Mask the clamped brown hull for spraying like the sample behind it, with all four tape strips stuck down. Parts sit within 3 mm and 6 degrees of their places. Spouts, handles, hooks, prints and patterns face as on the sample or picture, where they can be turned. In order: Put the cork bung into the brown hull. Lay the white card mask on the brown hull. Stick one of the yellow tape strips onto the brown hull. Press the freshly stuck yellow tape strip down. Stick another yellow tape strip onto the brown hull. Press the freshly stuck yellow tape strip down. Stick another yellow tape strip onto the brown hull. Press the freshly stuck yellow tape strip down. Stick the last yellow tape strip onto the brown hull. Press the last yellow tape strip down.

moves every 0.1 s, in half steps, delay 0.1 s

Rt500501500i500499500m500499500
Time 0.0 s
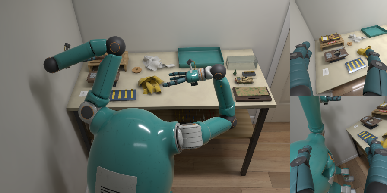C543 R510706497405529516527539588126t500425646i512573647m488573647e583760476 L396690542531538587593508463126t500575645i512426647m488426647e451657504

R500498500t500509500i500491500m500491500
R500494500t500512500i500488500m500488500
R500494500t500511500i500489500m500489500
R500496500t500508499i500490499m500490499
Rt500507500i500489500m500489500
Rt500506500i500489500m500489500
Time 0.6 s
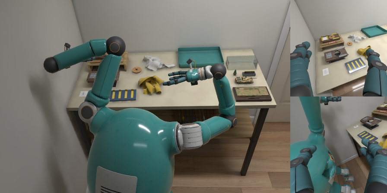C543 R510705497406529516526539588102t500439646i512558647m488558647e583759476 L396690542531538587593508463126t500575645i512426647m488426647e451657504

Rt500506500i500488500m500488500
Rt500507500i500489500m500489500
Rt500508500i500489500m500489500 L498500498
Rt500508500i500488500m500488500 L493498495498498502500
Rt500508500i500488500m500488500 L484498489499494506500e497502507
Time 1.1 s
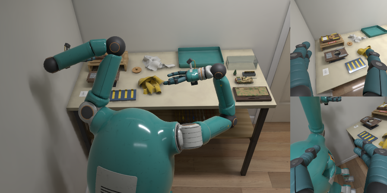C543 R510705497405529516526539588075t500449646i512542647m488542647e583759476 L395690542531538587593508463126t500575645i512426647m488426647e450657504

Rt500509500i500488500m500488500 L476496482498490509500e496506513
Rt500509500i500495500m500495500 L471496475496486511500e495506515
Rt500510500i500495500m500495500 L466494468495484515500e493506516
Rt500512500 L460492461493482518500e491508518
Rt500503499i500496499m500496499 L457490453491478520500e489510520
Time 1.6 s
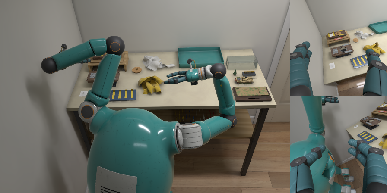C543 R510705497405529516526539588048t500464646i512529647m488529647e583760476 L386689534514545588595519476126t500575645i512426647m488426647e449658508

Rt500512497i500489497m500489497 L457486443490474522500e490510524
Rt500502500i500499500m500499500 L462484436488472523500e489512527
Rt500511498i500494499m500494499 L467482431486472525500e487514527
Rt500499501i500505501m500505501 L474480425484470525500e487516529
Rt500499501 L483478420482466526500e487518529
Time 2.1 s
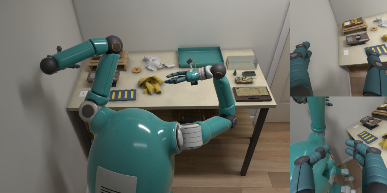C543 R510705497405529516526539588032t500474644i512523646m488523646e583759476 L376685516480554582592539497126t500575645i512426647m488426647e445662515

L493478418482466526500e487520531
L504478420482466524500e487520529
L512478423482464522500e487522529
L523478425482464522500e487522529
L532480431482466522500e489524528
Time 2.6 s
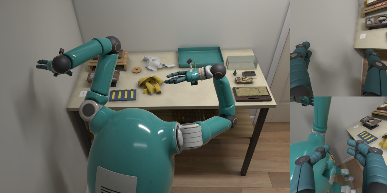C543 R510705497405529516526539588039t500471646i512527646m488527646e583759476 L376679496446557562580558516126t500575645i512426647m488426647e442667523

L539484438483468519500e487522527
L543486447485470517500e486522525
L545488455484470515500e488522523
L546492463486474515500e489520520
L543496470490476512500e489516516
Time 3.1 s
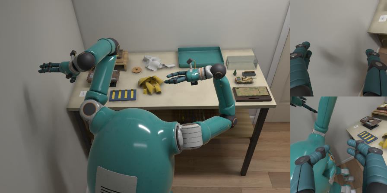C543 R510705497406529516526539588040t500471646i512528646m488528646e583759476 L388675479421552532560575528126t500575645i512426647m488426647e439673529

L538498477492480510500e490514514
L531498482493484507500e492512512
L524500489495488505500e496510509
L517500493496492503500e497506507
hold
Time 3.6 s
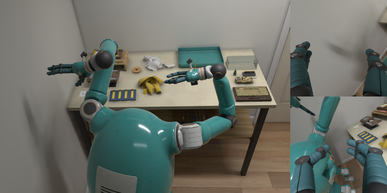C543 R510705497405529516526539588040t500471646i512528646m488528646e583759476 L395674474414548518551580532126t500575645i512426647m488426647e438676532

L502500498500498500500
hold
hold
hold
L501498494501500506500
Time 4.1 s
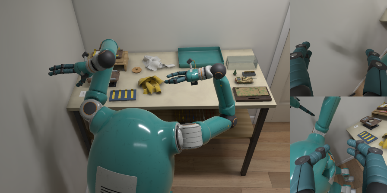C543 R510705497405529516526539588040t500471646i512528646m488528646e583759476 L396674474414548516550580532126t500575645i512426647m488426647e437676532

L503490473502496522500
L509480450505490540500e553504480
L515476436511488547500e568506473
L516480442514490540500e556504475
L508490466508492523500e526502487
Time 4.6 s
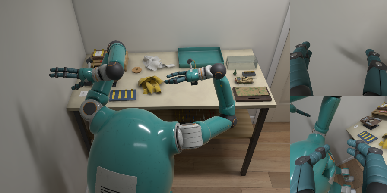C543 R510705497405529516526539588040t500471646i512528646m488528646e583759476 L398669461402517512520589541126t500575645i512426647m488426647e450677527

L500496490e508504499
Le500502502
hold
hold
L498498500498500500500
L492490499488500502500e512508498
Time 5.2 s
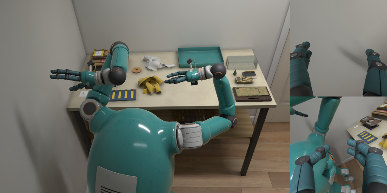C543 R510705497405529516526539588040t500471646i512528646m488528646e583759476 L398668460401514510517589542126t500575645i512426647m488426647e451677527

L482482499478502504500e524514496
L482480501478502504500e524516498
L490488502e514510497
L496496501496500501500
hold
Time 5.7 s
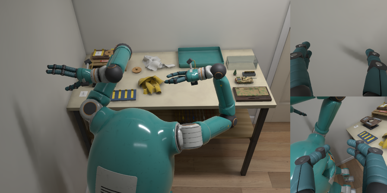C543 R510705497405529516526539588040t500471646i512528646m488528646e583759476 L395665460401513509515594530126t500575645i512426647m488426647e455680526

hold
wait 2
R499502504499500496500
R496506509499502492500
R493508516498504490500e515478495
R494512521499506486500e523468492
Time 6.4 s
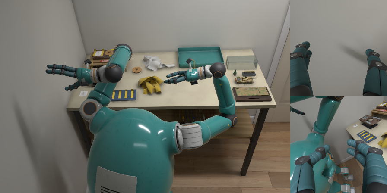C543 R509706498407532516529538588040t500471646i512528646m488528646e585757476 L395665460401513509515594529126t500575645i512426647m488426647e455680526

R495516529498508480500e525460493
R498522535498512476500e527452491
R503526540497514472500e530444486
R511530547497516470500e531438482
R522534551496520468500e532432476
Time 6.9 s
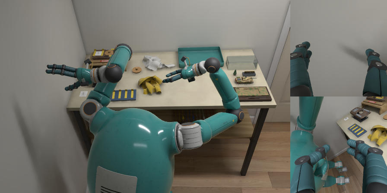C543 R509712508418552523544533583040t500471646i512528646m488528646e592743473 L395665460401513509515594529126t500575645i512426647m488426647e455680526

R534538555496524466500e531428470
R551538558495526464500e530426464
R570540558495530462500e530426456
R591540554495534462500e529424446
R611536549495538464500e525428438
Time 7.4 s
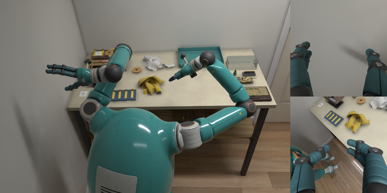C543 R524724523447577536571517568040t500471646i512528646m488528646e600723463 L395665460401513509515594529126t500575645i512426647m488426647e455680526

R631530539495540464500e522428431
R649526525495542464500e516434424
R662520509496544468500e513444418
R671516491495544470500e509454417
R676512474495544472500e504456412
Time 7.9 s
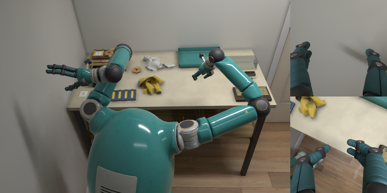C543 R564732530490589544593493536040t500471646i512528646m488528646e604707442 L395665460401513509515594529126t500575645i512426647m488426647e455679526

R675512456494544477500e501468414
R671510436494544481500e497476415
R660514422493542483500e493484418
R646516412493540485500
R631518407494536489500
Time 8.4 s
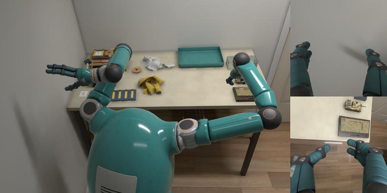C543 R611735514523590536597476498040t500471646i512528646m488528646e603701419 L395665460401513509515594529126t500575645i512426647m488426647e455680526

R614520404493534493500
R597522407493530495500e489506443
R578524414493526497500e491514451
R563524423496522499500e490514457 L500500502
R549524434496518499500e489508463
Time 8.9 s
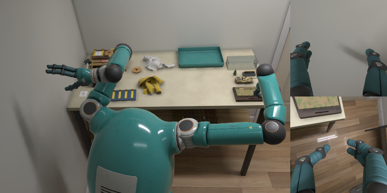C543 R638741489536591522591470473040t500471646i512528646m488528646e600703403 L395665460401513509515594529126t500575645i512426647m488426647e455680526

R534518451496512499500e493508475
R520510468496508499500
R509506484
R503502495500502500500
hold
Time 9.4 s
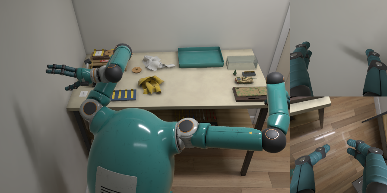C543 R645744479539591517589469466040t500471646i512528646m488528646e599704399 L395665460401513509515594529126t500575645i512426647m488426647e455680526

hold
R498500502 B500500501
B500500506
B500499514
L500500500 B500499522
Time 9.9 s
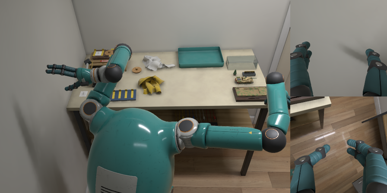C543 R644744482538591517589469467040t500471646i512528646m488528646e599704402 L395665459401513508515594529126t500575645i512426647m488426647e453680526

B501499529
B501499536
B501498543
B501498550
B501497556
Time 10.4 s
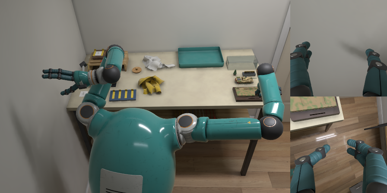C543 R635744509535591523593469481040t500471646i512528646m488528646e603704422 L392665448401513493510594531126t500575645i512426647m488426647e440680523

B501497561
B501497566
B501497571
B501497575
B501497578
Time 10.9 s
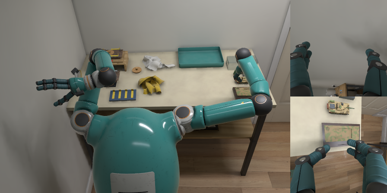C543 R614744546529591530595469502040t500471646i512528646m488528646e601704458 L391665432405513471503594533126t500575645i512426647m488426647e419680514

B501497580
B502497581
B502496583
B501496583
B501497583
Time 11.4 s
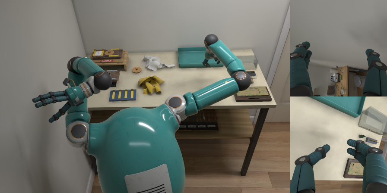C543 R573744586518591538590469531040t500471646i512528646m488528646e587704499 L395665410419513443493594532126t500575645i512426647m488426647e396680496

B501497582
B502496580
B502496577
B501497574
B501497570
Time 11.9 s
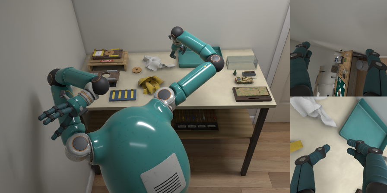C543 R522744612506591541576469557040t500471646i512528646m488528646e563704533 L406665390439513422483594528126t500575645i512426647m488426647e381680474

B501497566
B501498561
B501498555
B501498548
B501498542
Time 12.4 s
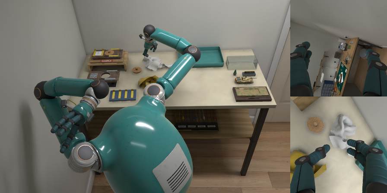C543 R479744621497591542561469573040t500471646i512528646m488528646e539704552 L418665378459513410477594524126t500575645i512426647m488426647e374680454

B500498535
B500499528
B500499521
B500500514
hold
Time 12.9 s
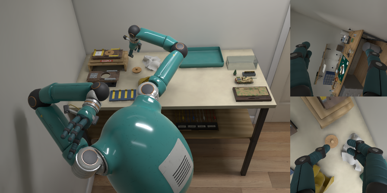C543 R459744621492591541552469579040t500471646i512528646m488528646e527704559 L424665373470513406475594521126t500575645i512426647m488426647e373680445

hold
hold
hold
hold
hold
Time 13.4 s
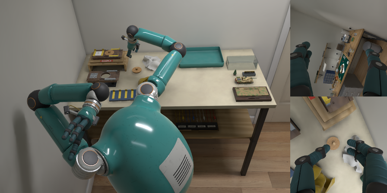C543 R458744621491591541552469579040t500471646i512528646m488528646e527704559 L425665373470513405475594521126t500575645i512426647m488426647e373680445

R499520504490504502500
R500540510480508502500
R499560518470512503500
R498570521464514505500
R499562516470512502500
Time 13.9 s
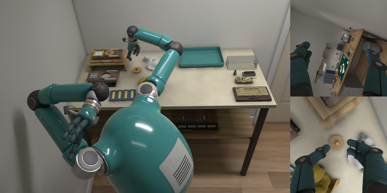C543 R458756624492597522559487579040t500471646i512528646m488528646e520703563 L425665373470513405475594521126t500575645i512426647m488426647e373680445

R500544510480508500500
R501522504
hold
R500500500
hold
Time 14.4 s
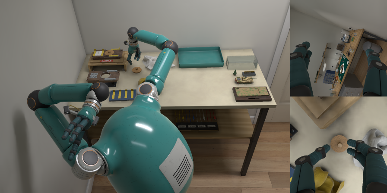C543 R458762625493599513562494578040t500471646i512528646m488528646e516703565 L425665373470513405475594521126t500575645i512426647m488426647e373680445

R500502500t500505500i500497501m500497501
R506512497498500500500i500496501m500496501
R511524494498500498500t500505500i500495500m500495500
R513536492497500496500t500505500i500494500m500494500
R513544494t500505500i500494500m500494500
R509546494498500498500t500505500i500494500m500494500
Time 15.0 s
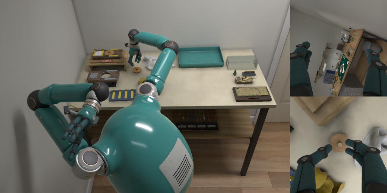C543 R460768623494599512562494578028t500477646i512522647m488522647e518704564 L425665373470513405475594521126t500575645i512426647m488426647e373680445

R506542497t500505500i500494500m500494500
R502530500t500505500i500494500m500494500
R500518500t500505500i500494500m500494500
R498508500t500505500i500494500m500494500
R498504500t500505500i500494500m500494500
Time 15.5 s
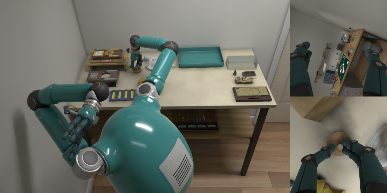C543 R461776623495599511562495578012t500485646i512514647m488514647e517704565 L425665373470513405475594521126t500575645i512426647m488426647e373680445

R500502500t500505500i500494500m500494500
Rt500502499i500498499m500497499
Rt500507497i500495497m500494497
Rt500512494i500491495m500491495
R500502500t500513493i500490495m500490495
R500500500t500513494i500490496m500490496
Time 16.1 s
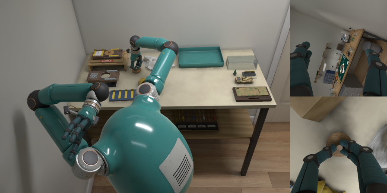C543 R461777623494599511562495578005t500488645i512510646m488510647e517704565 L425665373470513405475594521126t500575645i512426647m488426647e373680445

R500496500i500491497m500489496
R500490500
R500478500
R500468500
R502456500
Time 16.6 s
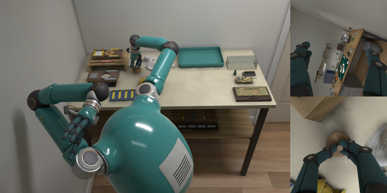C543 R461774623494599511562495578004t500489645i512509646m488510647e518704564 L425665373470513405475594521126t500575645i512426647m488426647e373680445

R502450500
R500466500
hold
hold
hold
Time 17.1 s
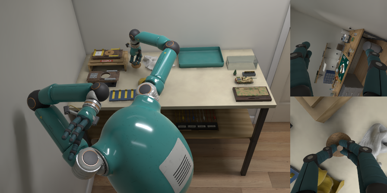C543 R461766623494599511562495578004t500489645i512509646m488510647e518703564 L425665373470513405475594521126t500575645i512426647m488426647e373680445

R486482492510500500500
R470462483523500504500
R454448472532500508500e526502487
R440444462534500510500e519504490
R427450457531500513500
